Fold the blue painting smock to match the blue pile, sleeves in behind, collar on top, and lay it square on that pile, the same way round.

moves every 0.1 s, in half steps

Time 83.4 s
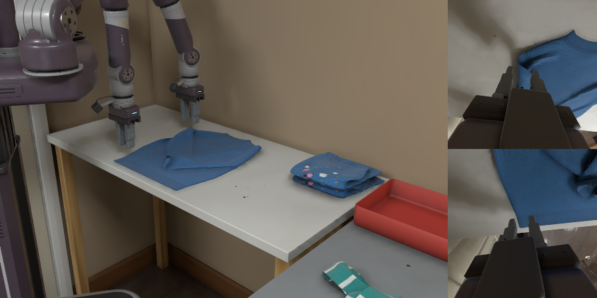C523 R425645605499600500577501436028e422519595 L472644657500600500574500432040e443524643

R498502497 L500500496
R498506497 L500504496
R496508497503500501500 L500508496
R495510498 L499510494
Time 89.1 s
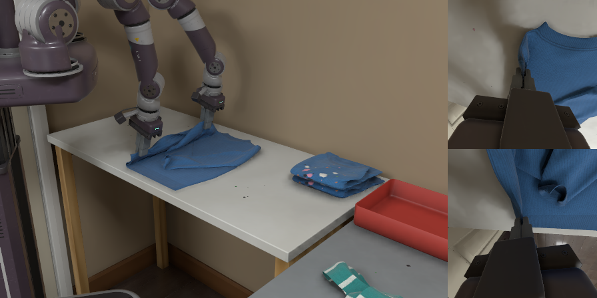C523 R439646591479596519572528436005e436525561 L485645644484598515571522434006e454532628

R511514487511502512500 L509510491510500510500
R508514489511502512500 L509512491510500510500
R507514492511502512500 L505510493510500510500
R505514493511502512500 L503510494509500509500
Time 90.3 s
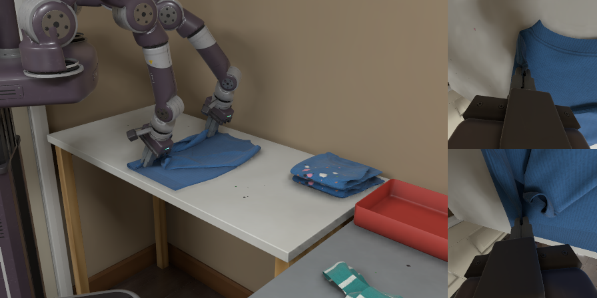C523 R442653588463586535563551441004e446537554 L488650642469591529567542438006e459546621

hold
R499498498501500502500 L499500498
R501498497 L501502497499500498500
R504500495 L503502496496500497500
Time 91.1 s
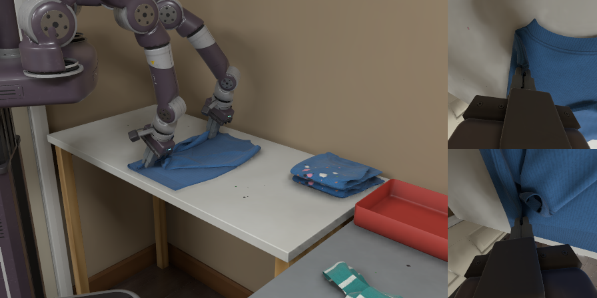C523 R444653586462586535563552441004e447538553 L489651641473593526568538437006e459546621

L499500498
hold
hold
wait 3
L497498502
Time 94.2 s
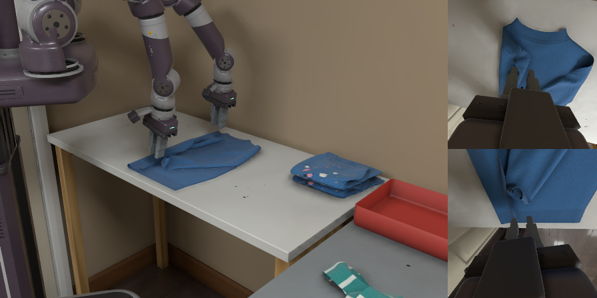C523 R453641577483597517571524434019e445520554 L496640635490599510573514433021e458530623

R518480483485500485500 L510472490491500491500
R518482483485500485500 L511472491491500491500
R518484483486500487500 L509474492493500492500
R515486487489500488500 L509478492493500492500
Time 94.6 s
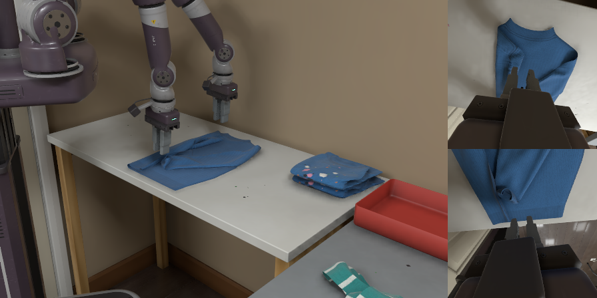C523 R457637574493600507573510432019e446513558 L499634633497600504573505432021e456524624

R515488489490500490500 L507480492494500494500
R512490489491500491500 L503484494495500496500
R509492491494500494500 L504488495495500496500
R504494495497498495500 L501492497
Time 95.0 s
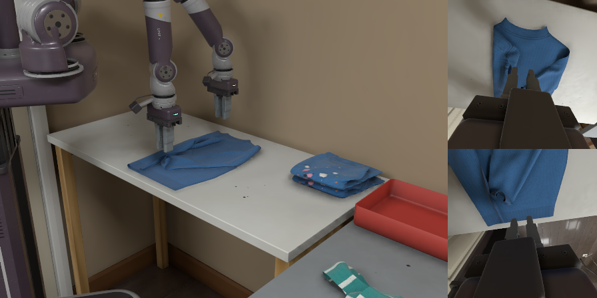C523 R460635573499600502573502432019e450509563 L500632632500600500573500432021e455521625

L499494498
R496500497500500500500
hold
hold
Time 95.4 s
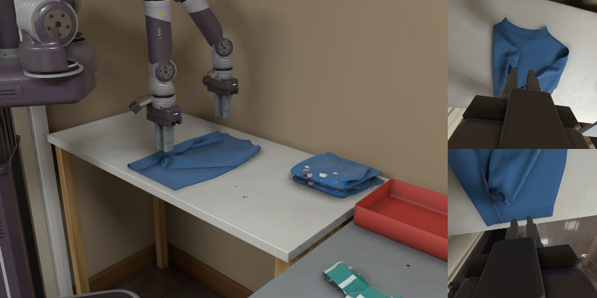C523 R460635572499600501573502432019e451509564 L500631632500600500573500432021e455521625

hold
B504497496
B515490485
B526482474
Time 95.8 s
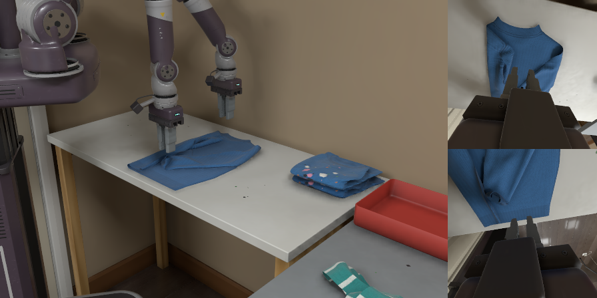C523 R463635569500600501571501430019e454509561 L505631627501600500571499430021e459521623

B532477469
B529479472
B518487482
hold
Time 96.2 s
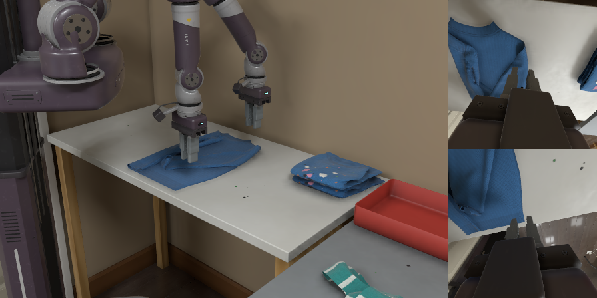C523 R478636556498600502566503425019e466509550 L524632612499600501566501425021e477521610

R482492508
hold
hold
hold
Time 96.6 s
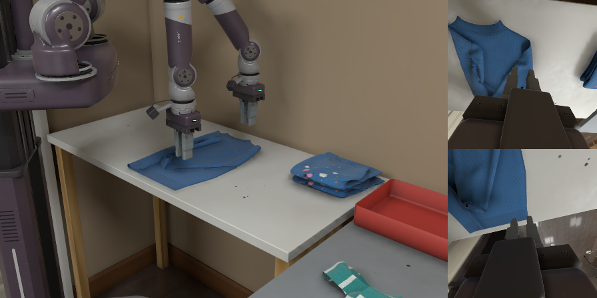C523 R475635558499600501566501425019e466509550 L521631613500600500566500425021e476521611

hold
hold
hold
hold
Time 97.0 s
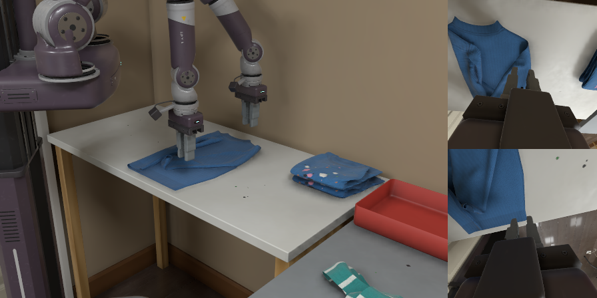C523 R476635557499600501566502425019e466509550 L522631613500600500566500425021e476521610

hold
R499506498500500500508 L503504501500498500519
R499512498 L505512502
R498516501500498500500 L506518503500496500500
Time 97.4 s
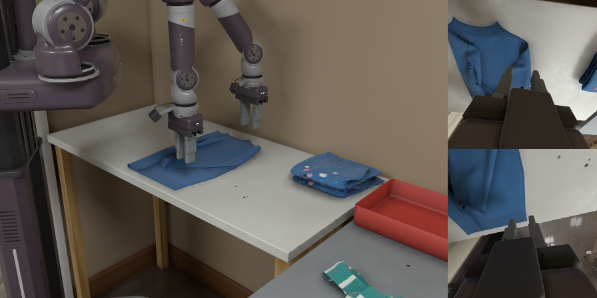C523 R476637557499600501567502425027e466510550 L523633613500600500567500426040e477522611

R494520501 L507520505500494500500
R494524501499498498500 L510522506500494500500
R494526501 L513524507499494498500
R497524502499498498500 L510526506499492498500
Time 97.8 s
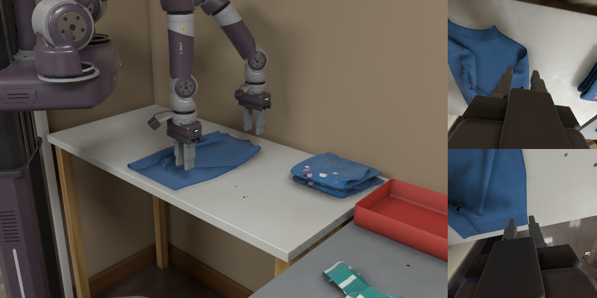C523 R475643558500600500568501426027e466515552 L525639615500600500571500429040e478529612

R496522500 L507524505502492499500
R496518500 L506518503
R497512499 L505512502500498500500
R497506499
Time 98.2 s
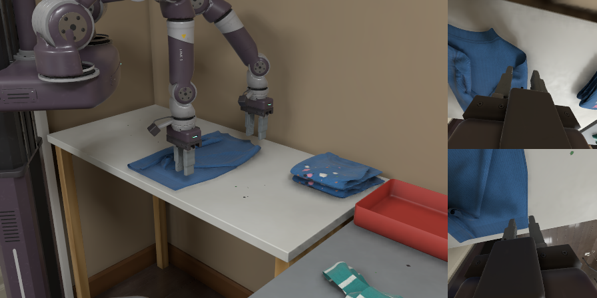C523 R474646558500600500568500427027e467520553 L527643616499600500573500432040e479534612

hold
hold
hold
R499500498 L498500497500498500500
R501502497 L497500495500496500500
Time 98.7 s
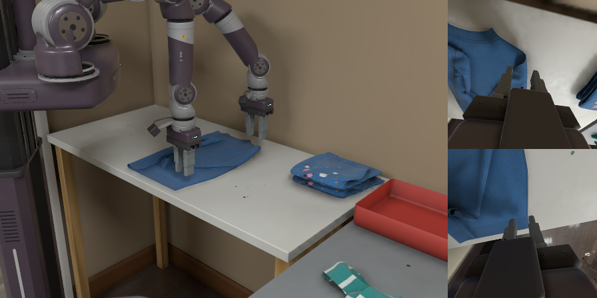C523 R474647558500600500568500427027e466520552 L527643615499600500574500433040e479535612

R500504496500502500500 L494504494499494498500
R500506496 L493506492501492497500
R502510495500504500500 L492510491502488499500
R502512495500506500500 L491514489500488500500
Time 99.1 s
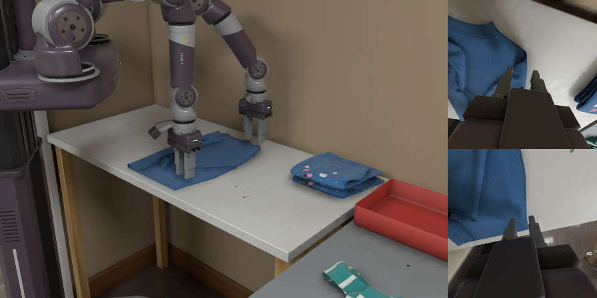C523 R475649557500600500566500425027e467522552 L526645614500600500578500438040e479535611

R501514497 L493518492500488500500
R499516498500504500500 L494522494500488500500
R500516500 L495524496500492500500
R499516498 L497524499500496500500
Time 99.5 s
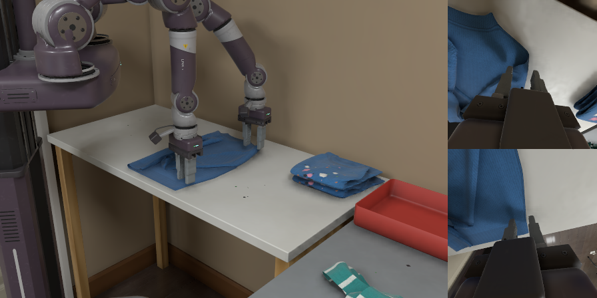C523 R475653557500600500564500423027e468526552 L525650613500600500583500444040e479539611

R497516499 L498524501
R497514499 L497524499
R500510500 L499518498
R499506498 L499512498
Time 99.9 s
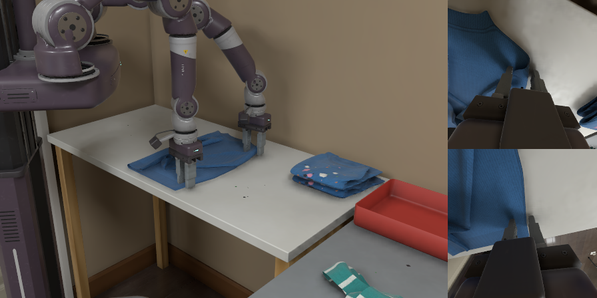C523 R475656557500600500564500423027e468529552 L525655613500600500583500444040e479545611

hold
L497500499
hold
hold
R497502502499500498494 L496500500500500500494
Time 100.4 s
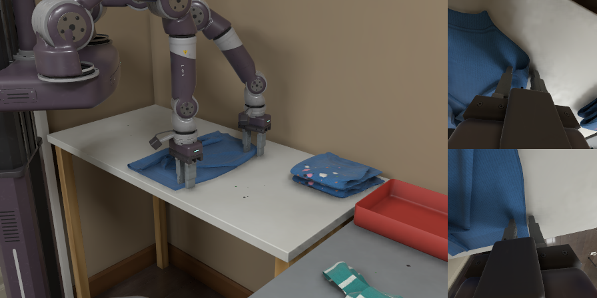C523 R475656557500600500564500423028e468529552 L525656613500600500583500444040e479546611

R495502503 L492500502
R495500503500500500494 L491500505
R493502504 L491500505500500500494
R493502504500500500494 L490500503
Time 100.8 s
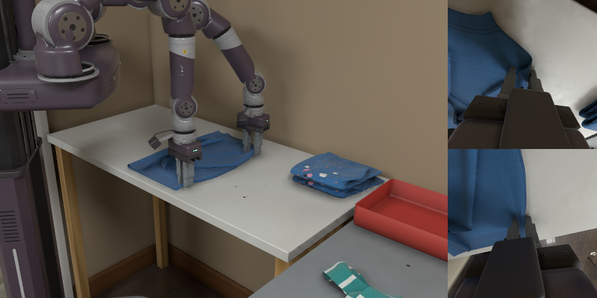C523 R475656558500600500564500423015e467529553 L524656614500600500583500444028e479545611

R493500504 L490500503500500500494
R493502504500500500497 L491500505
R493502504 L491500505500500500494
R496500500500500500497
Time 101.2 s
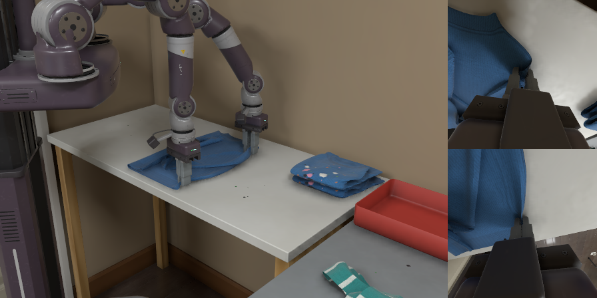C523 R474656559500600500564500424005e466529554 L522656615500600500583500444016e479544612

L496500500500500500494
L497500499
L499500498500500500497
hold
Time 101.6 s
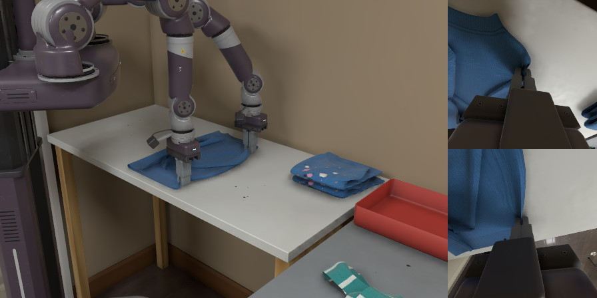C523 R474656559500600500565500424004e466529554 L522656615500600500583500444008e479544612

R497502499500500500504 L497500499500500500497
hold
hold
hold
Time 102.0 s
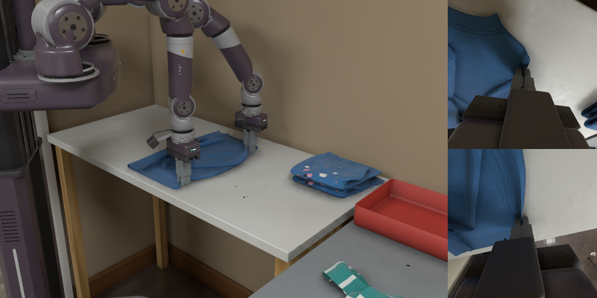C523 R473656559500600500565500424004e466529554 L522656615500600500583500444005e479544612

L497500499502500499497
L497500499502500499504
L497500499500500500500
hold
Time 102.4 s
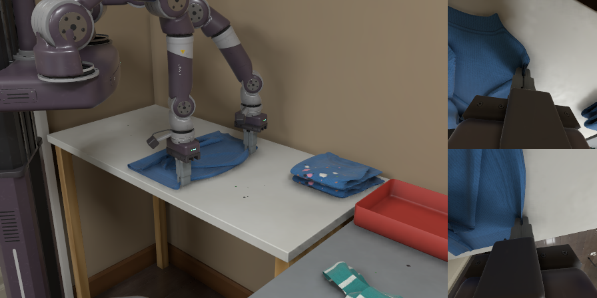C523 R473656559500600500565500424004e466529554 L522656615500600500583500444005e479544612

hold
R497496499 L497498499
R496492500 L497492499500502500500
R497488502500498500500 L496488500
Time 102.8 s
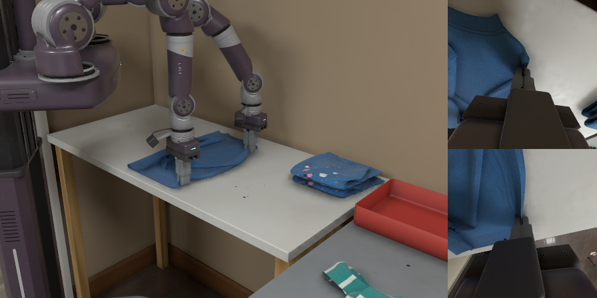C523 R473655559500600500565500424004e466528554 L522655615500600500583500444005e479543612

R495484503 L495484503499502498500
R493480504500498500500 L495482503499504498500
R491478505500496500500 L493480504499504498500
R490478506497496499500 L491478505499504498500
